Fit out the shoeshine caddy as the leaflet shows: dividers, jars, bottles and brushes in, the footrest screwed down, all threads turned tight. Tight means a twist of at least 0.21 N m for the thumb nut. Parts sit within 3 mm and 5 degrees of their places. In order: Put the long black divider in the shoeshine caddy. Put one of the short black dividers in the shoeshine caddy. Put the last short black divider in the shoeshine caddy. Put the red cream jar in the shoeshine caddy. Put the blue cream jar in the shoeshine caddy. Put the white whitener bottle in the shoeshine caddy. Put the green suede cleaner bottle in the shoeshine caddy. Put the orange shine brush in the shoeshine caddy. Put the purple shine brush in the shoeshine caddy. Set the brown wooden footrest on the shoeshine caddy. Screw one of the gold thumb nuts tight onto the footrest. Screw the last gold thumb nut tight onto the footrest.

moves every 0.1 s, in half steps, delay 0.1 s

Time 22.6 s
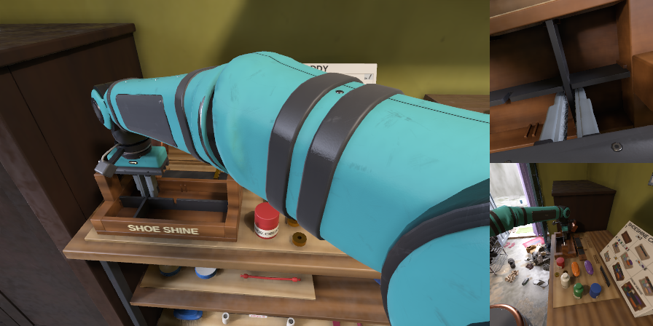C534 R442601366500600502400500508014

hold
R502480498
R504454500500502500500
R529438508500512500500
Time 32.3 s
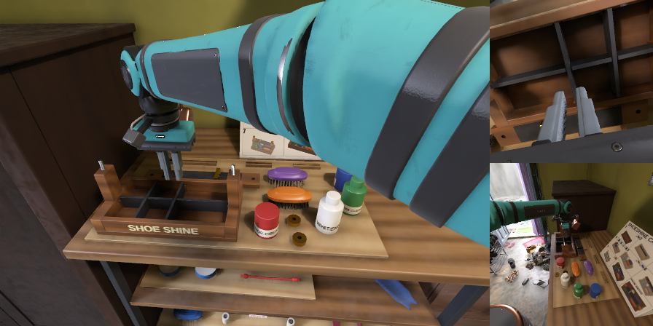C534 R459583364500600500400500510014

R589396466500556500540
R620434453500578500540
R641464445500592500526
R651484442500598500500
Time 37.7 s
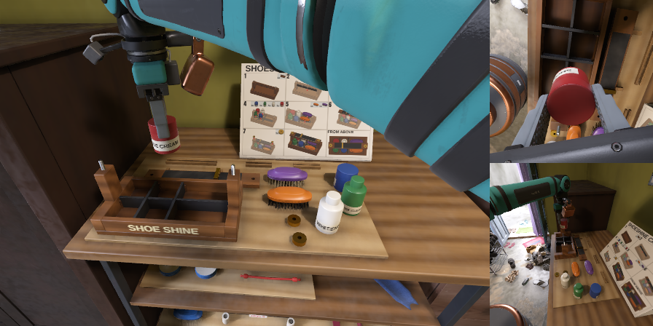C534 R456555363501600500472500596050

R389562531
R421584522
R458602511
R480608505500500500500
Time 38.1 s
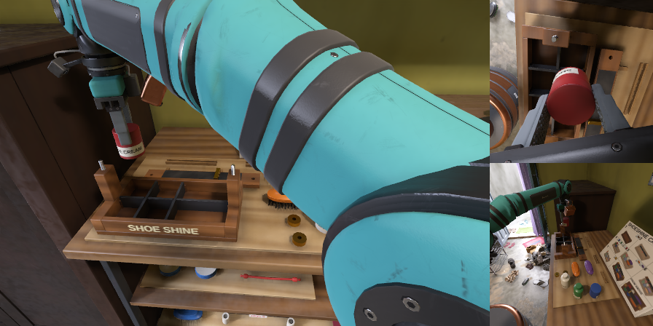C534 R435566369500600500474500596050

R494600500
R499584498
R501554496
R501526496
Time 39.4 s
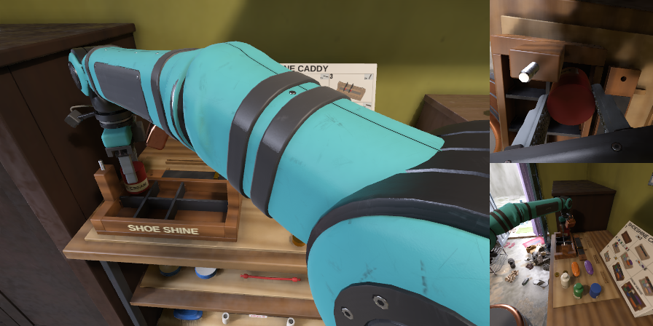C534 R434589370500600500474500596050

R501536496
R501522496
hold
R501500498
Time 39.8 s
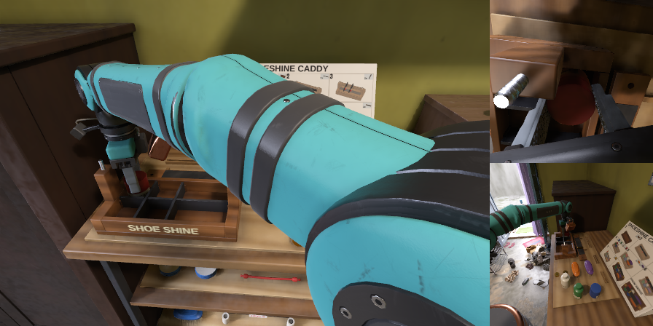C534 R434595370500600500474500596050

hold
hold
R501498498500500500514
R501498498500500500510
hold
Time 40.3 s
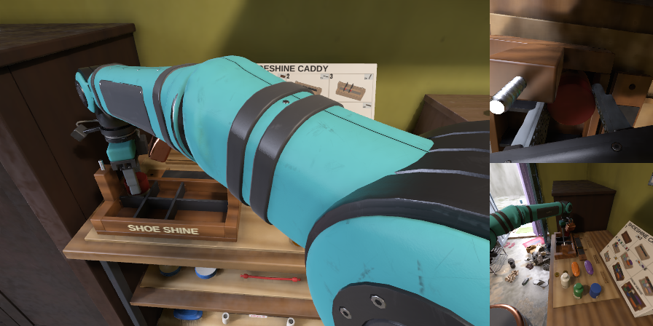C534 R434595370500600500474500596061

hold
R502482499
R502458499
R511426499
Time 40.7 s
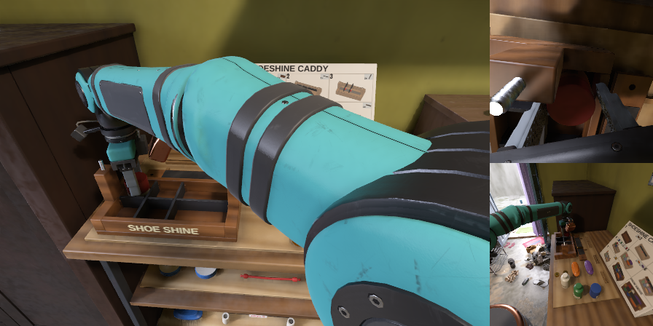C534 R434594370500600500474500596060

R525398499
R556390501
R594404505
R628432510
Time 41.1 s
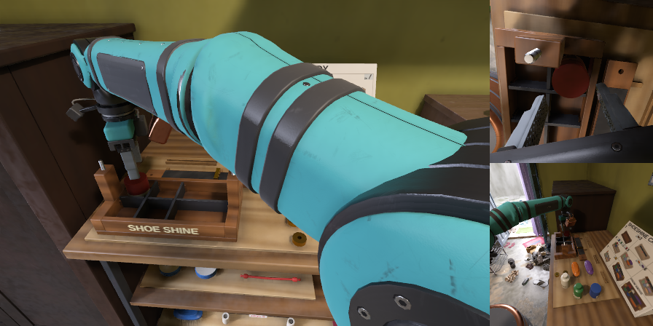C534 R439579370500600500474500596060

R650462512
R660482513500498500512
R663494511
R665496512
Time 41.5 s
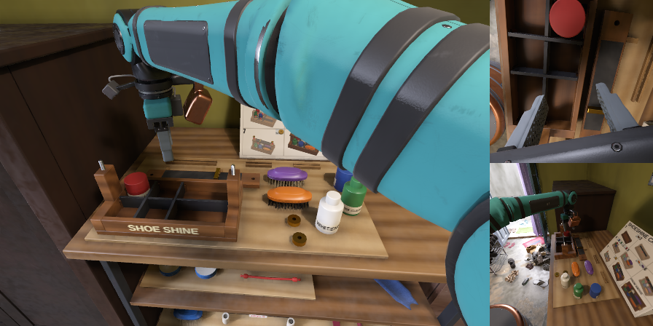C534 R463573373499600500473500596072

R663496513
R665496513
R665496513501498498500
R665496512
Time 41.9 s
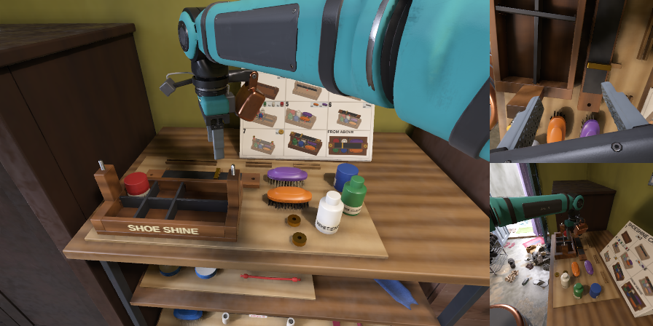C534 R489573375499600500473500596072

R663496511
R663498512
R663498512501498498500
R665498513
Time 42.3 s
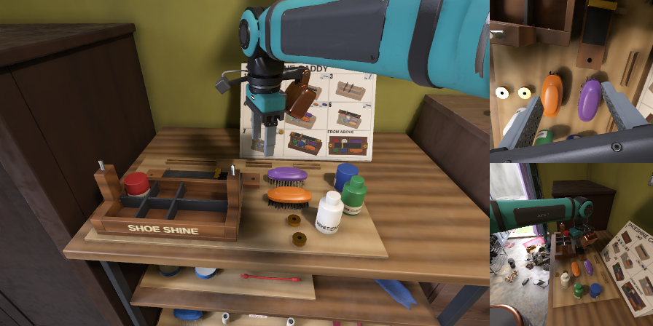C534 R512573377499600500472500596072

R665496513
R665498514
R663504514
R651518512501498498500
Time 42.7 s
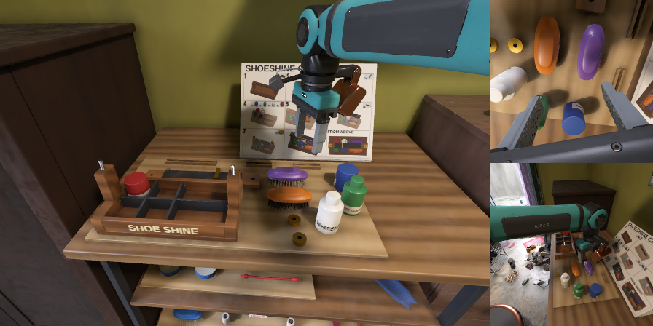C534 R539573380499600500471500596072

R631540508
R598558507
R563566505
R533558502
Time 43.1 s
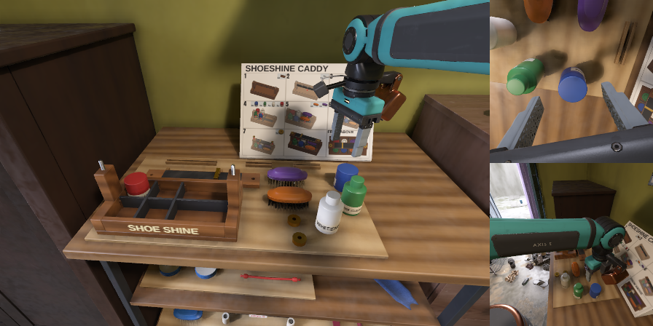C534 R563580382500600499470500596072

hold
R505514497
R503502497502500501500
hold
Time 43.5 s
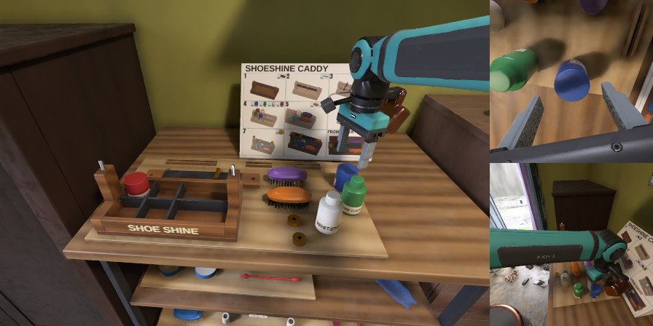C534 R565586382500600500470500595072

hold
R500516500
R502536501
R502548501
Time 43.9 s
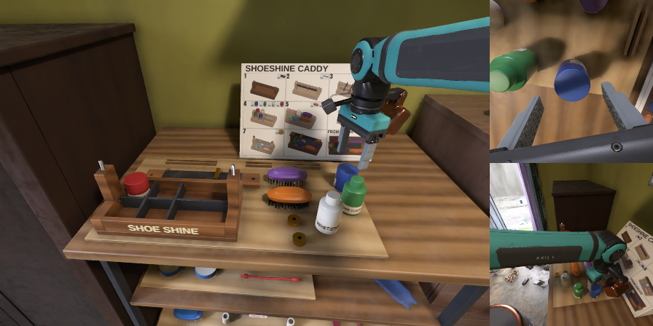C534 R565588382500600500470500595072

R502548501
R501544498
R501540498
R501528498
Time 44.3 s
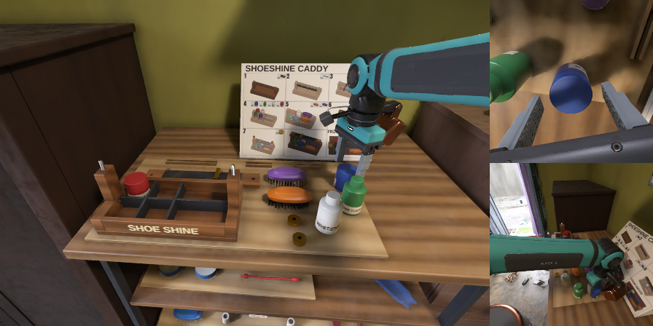C534 R566596383500600500470500595072

R501514498
hold
R501498496500500500460
R501496496500500500460
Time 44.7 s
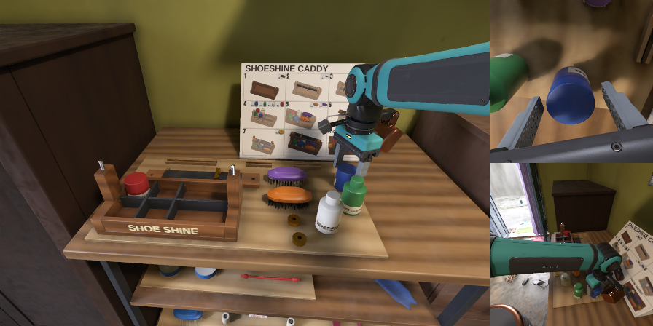C534 R566599383500600500470500595072

R501496498500500500460
R501498498500500500490
R501498498500500500490
R501498498500500500490
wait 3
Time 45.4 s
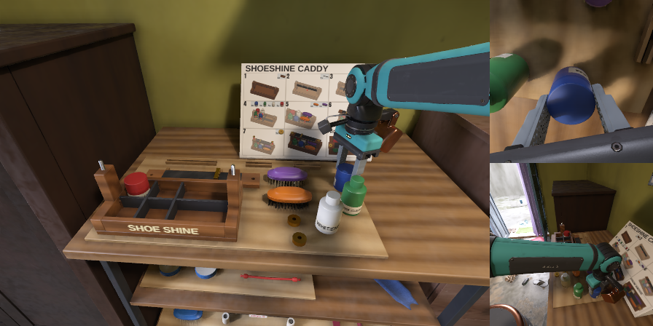C534 R566599383500600500470500595050

hold
R501470498
R501438498
R501396496
R501366496
R499348496
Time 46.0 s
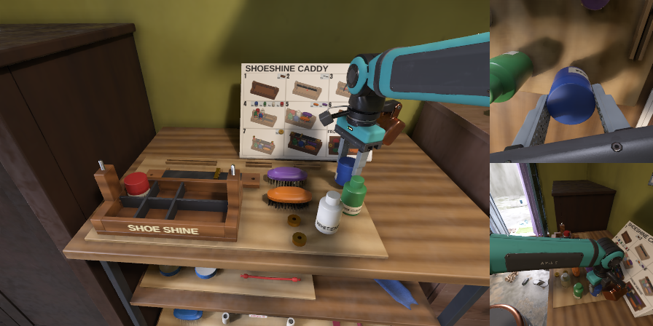C534 R566589383500600500470500596050

R491340495
R464350487
R431368479
R393406467
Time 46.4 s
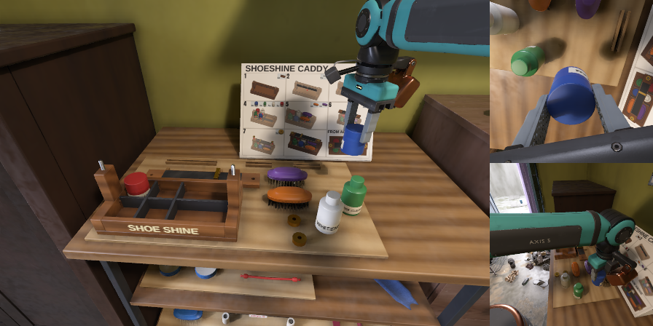C534 R563564382500600500470500596050

R366442460
R350474457499502502500
R342488455
R340494455
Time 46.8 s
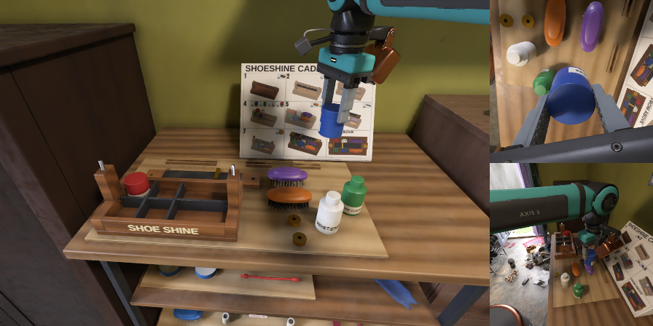C534 R541555376500600500471500596050

R339496453
R339498453500502500500
R339498454
R338500454499502502500
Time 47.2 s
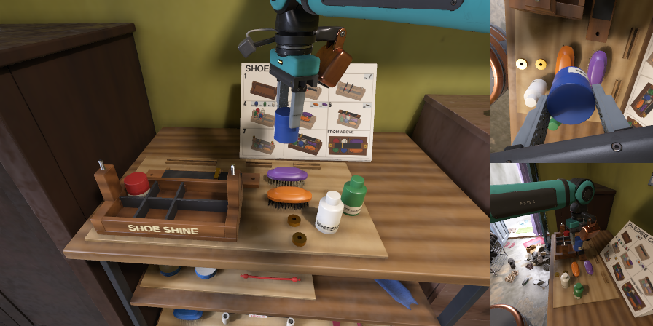C534 R515555369501600500472500596050

R338498454
R339498453
R339498453499502502500
R337500453
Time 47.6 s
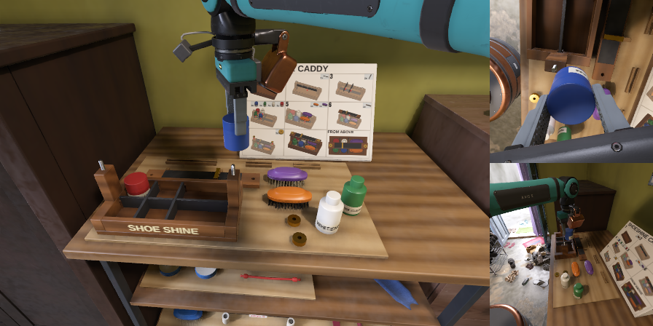C534 R489555362500600500472500596050

R338502454
R346516457
R360536459
R389564467499502502500
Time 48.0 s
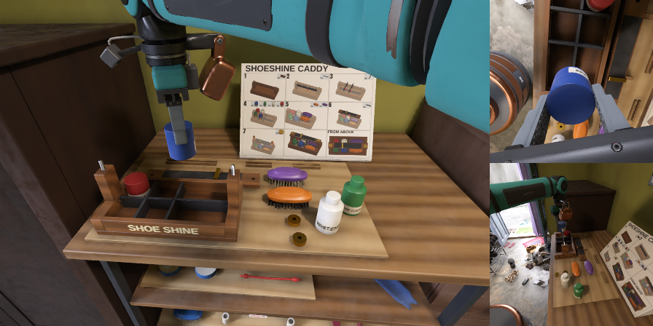C534 R463556355500600500473500596050

R422586476
R456604486
R479610492
R493602496
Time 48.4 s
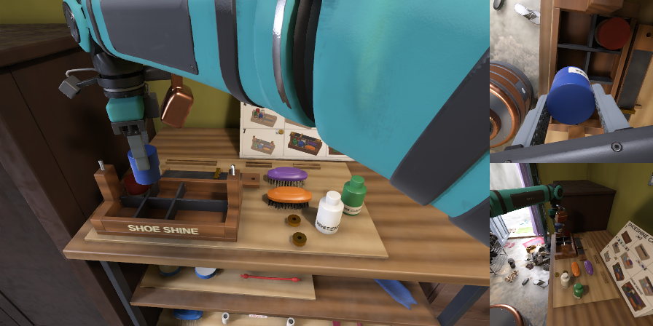C534 R450568352500600500474500597050

R499584498
R501554498
hold
hold
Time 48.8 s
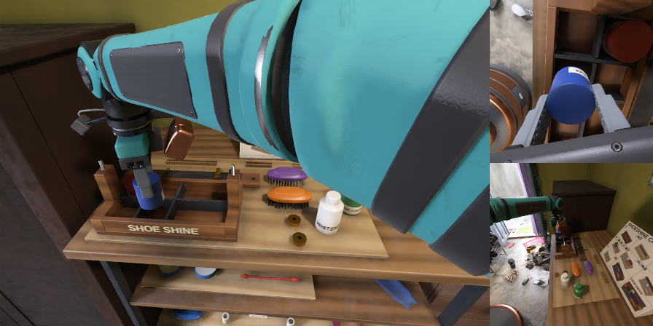C534 R449583352500600499474500597050

hold
hold
R503510497
R503524497
R503536497
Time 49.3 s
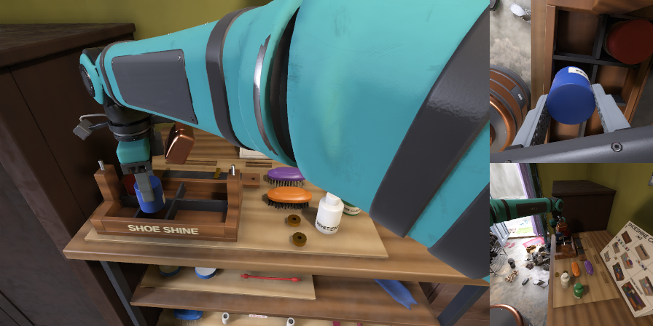C534 R449585351500600500474500597050

R501542498
R501540498
R501536498
R501524498
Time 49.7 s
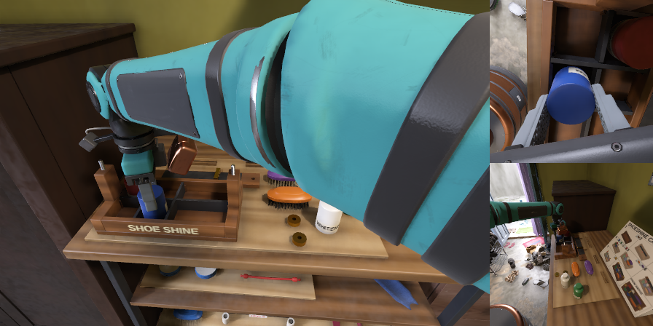C534 R449593352500600500474500597050

hold
hold
hold
hold
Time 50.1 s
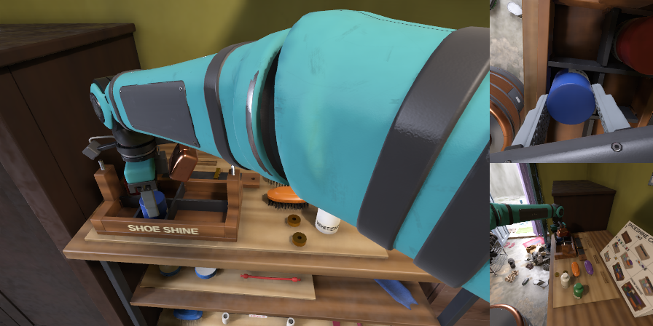C534 R449595352500600500474500597050

R501498496502500501514
R501498496502500501509
hold
hold
R501482498
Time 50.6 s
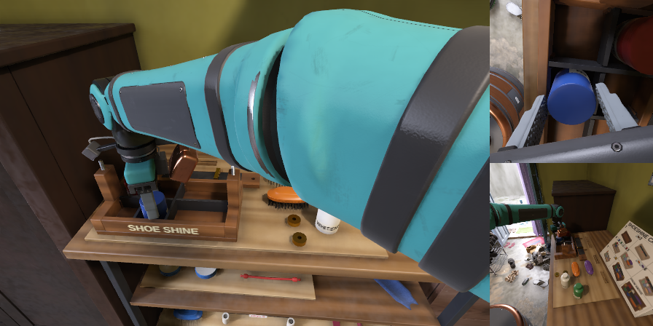C534 R449595351499600500474500597059

R501456498
R504420499
R511384497
R536368497
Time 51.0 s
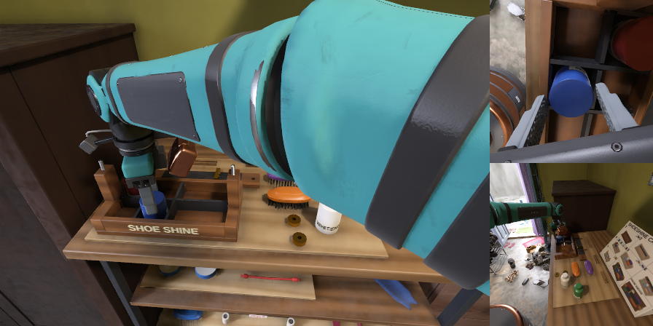C534 R450588352499600500474499597059

R574374495500498500500
R614402493
R645440492
R662470491500498500488
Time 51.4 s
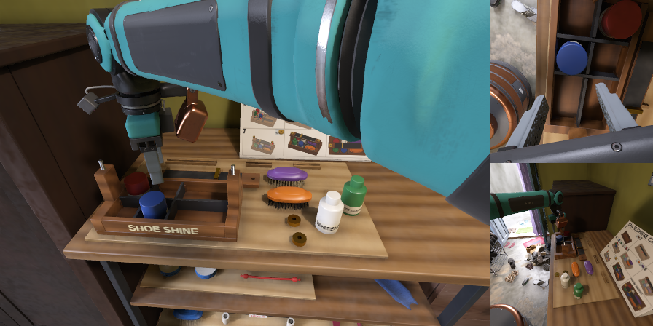C534 R459571351499600500473499596059

R669488491
R673494491501498498500
R673496491
R674498490501498498500
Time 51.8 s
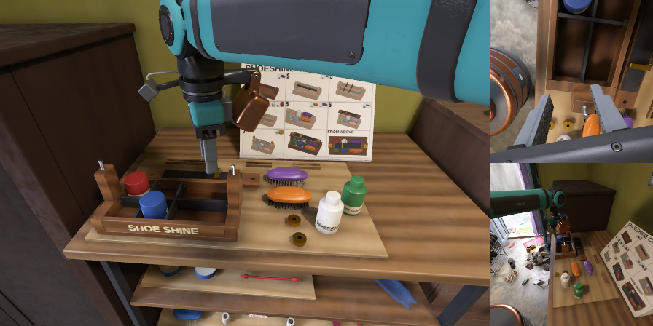C534 R486567350499600500472499596047

R674498490
R674500490501498498500
R674500491
R667510492501498498500
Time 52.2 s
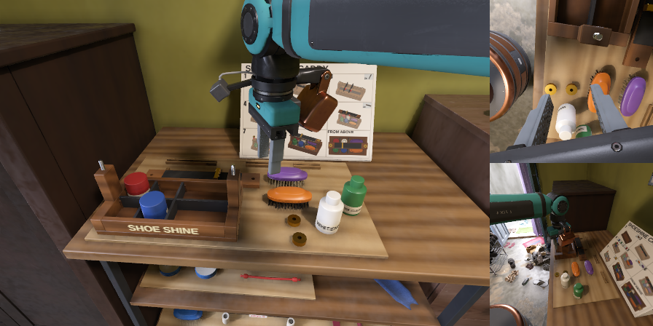C534 R517567349499600500471499596047

R653528492
R623548494
R583562494
R547556498
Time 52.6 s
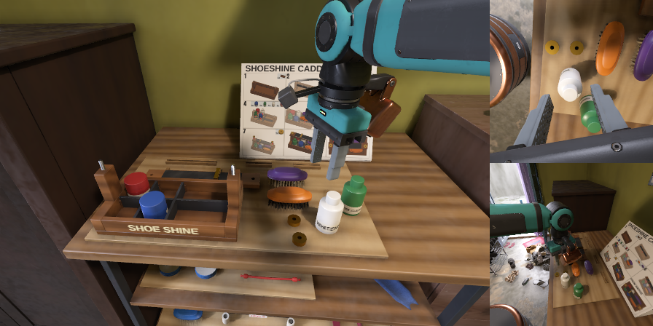C534 R541572348499600500471499596047

R521536498
hold
hold
hold
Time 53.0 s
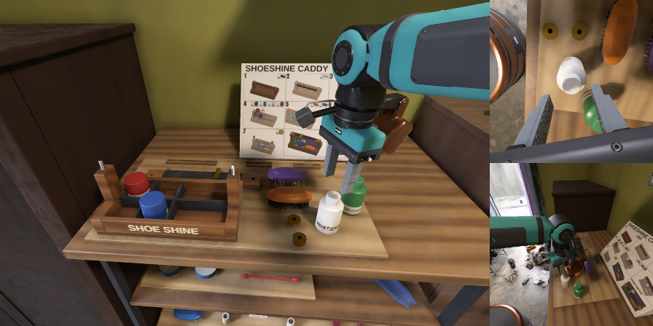C534 R545578348500600500471500596047

hold
R501516498
R501534498
R500546500
R501546498
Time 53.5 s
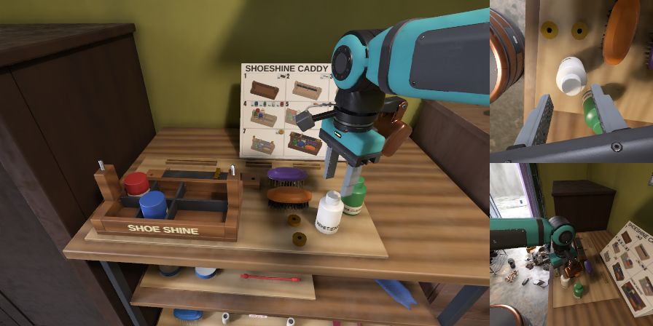C534 R545582348500600500471500596047

R501542498
R501536496
R501524498
hold
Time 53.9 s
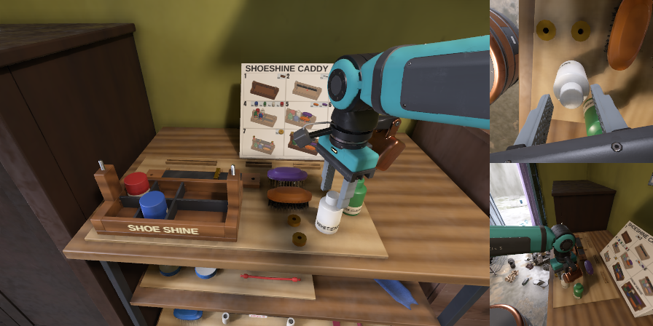C534 R545589348500600500471500596047

hold
R501498498500500500460
R501498498500500500460
R501498498500500500460
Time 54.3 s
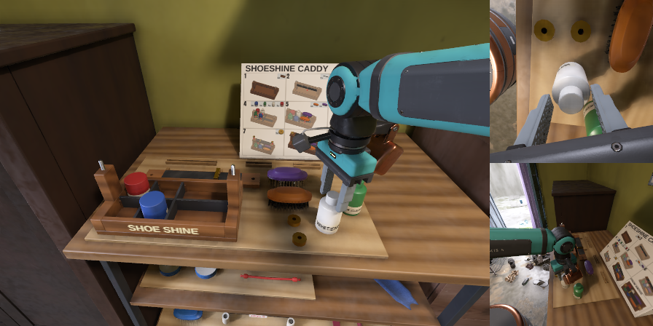C534 R545590348500600500471500596035

R501498496500500500473
hold
hold
R501470498
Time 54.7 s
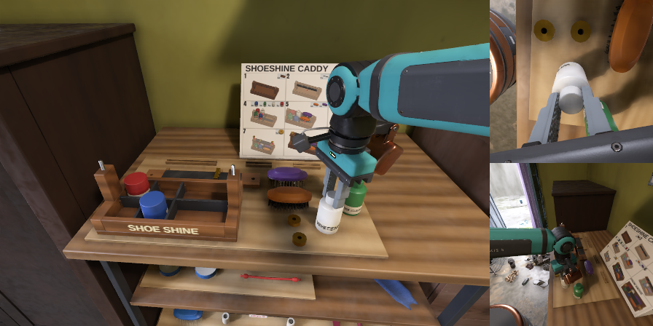C534 R545590348500600500471500596027

R501438498
R501394498
R501362498
R499344497
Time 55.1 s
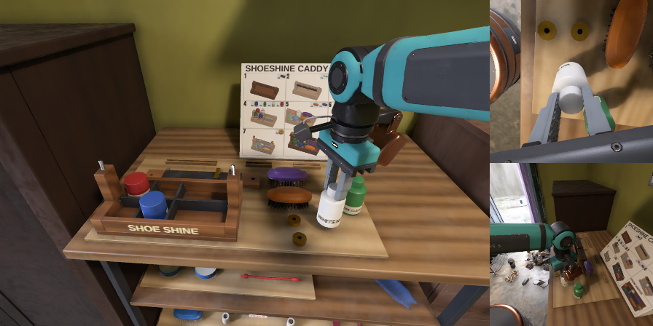C534 R544580348500600500471500596027

R489340501
R460352507
R424372514
R387410522
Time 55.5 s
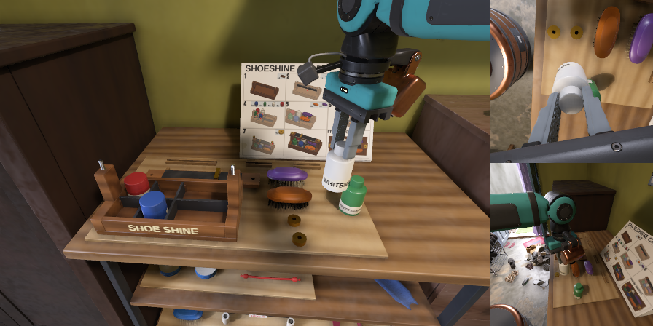C534 R541555349500600500471500596027

R358446527
R342476531500502500500
R335490533
R333496533
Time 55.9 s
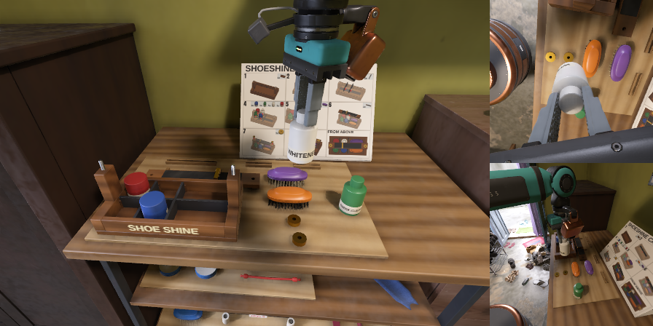C534 R519546354501600500471500596027

R331498533499502502500
R332500531
R332500532501502502500
R332500532501502502500
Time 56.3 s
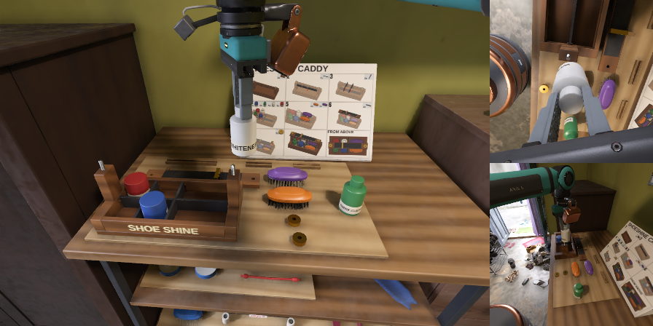C534 R492546360501600500472500596027

R334502533
R339516531499502502500
R352534531
R381562523
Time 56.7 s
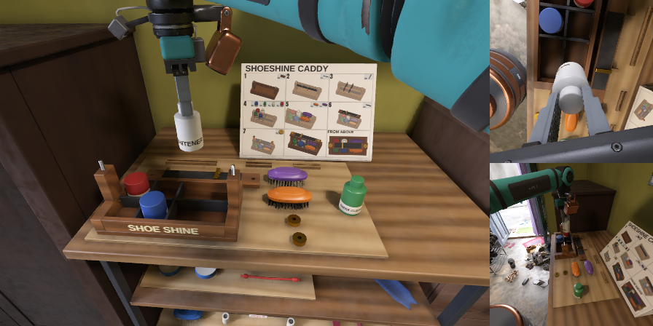C534 R465547365500600500473500596027

R417584514
R452602508
R477608502
R492602500
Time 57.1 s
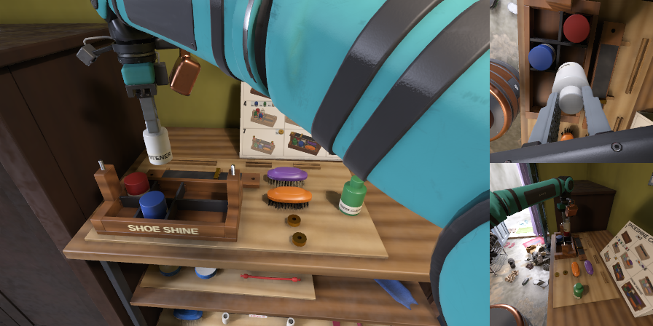C534 R451561368500600500473500596027

R499586498
R501554496
R501526496
hold
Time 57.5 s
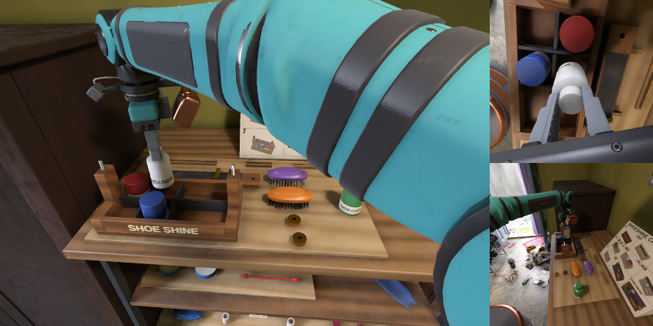C534 R451575368500600500473500596027

hold
hold
R502510499
R502524499
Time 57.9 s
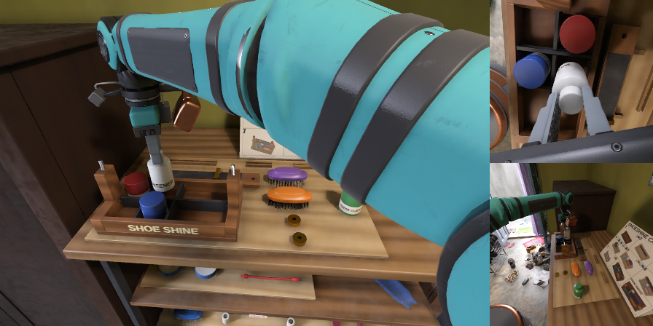C534 R451576368500600500473500596027

R502536499
R501540498
R501538498
R501536496
